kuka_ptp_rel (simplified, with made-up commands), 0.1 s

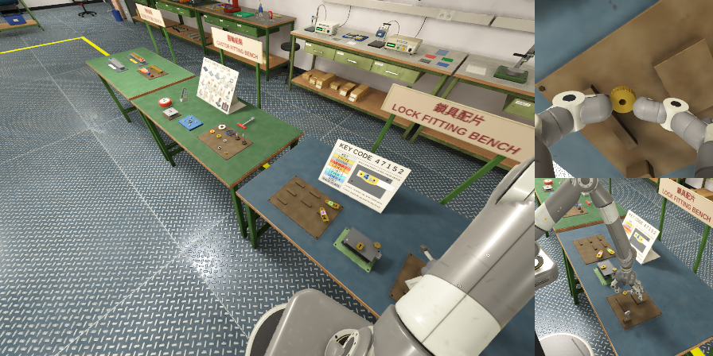R joints 12 45 -21 117 31 28 -22, 460 -232 47, 0 0 -100, 67 -74 0, 18, tips 0 -23 158, 30 98 175, 0 19 160, -30 96 176. Torso joints 930. Base. Camera 7 195 902, 55 33 -77, 51 -86 0

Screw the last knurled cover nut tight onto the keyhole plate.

PTP_REL {A1 -1.17, A2 -2.38, A3 -0.07, A4 1.15, A5 -2.93, A6 0.72, A7 -2.62}
GRIP(3.1)
